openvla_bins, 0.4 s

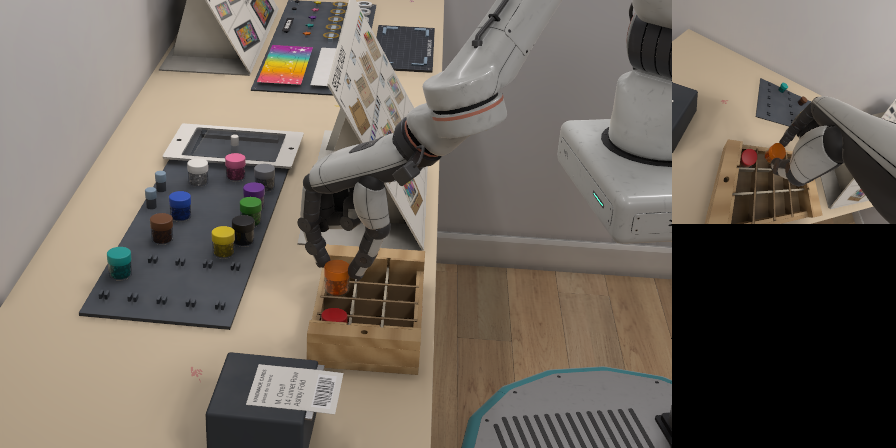R 6 47 1465, -7 86 50, -87 -30 39, 14, tips 21 43 176, 22 92 178, 10 64 89, -15 61 79, -31 59 72. Base. Camera 859, 2 -87 -49

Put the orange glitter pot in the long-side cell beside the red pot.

128 130 128 128 128 128 0 128 127 128 128 129 128 128 128 128 128 128 128 128 128 128 128 128 128
